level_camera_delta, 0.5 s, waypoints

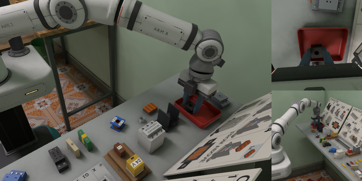R 206 475 510, 0 100 1, 66 0 -75, 34. Camera 502, 3 63 77, 100 -4 0

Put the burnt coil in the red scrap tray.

R500501500500500500513
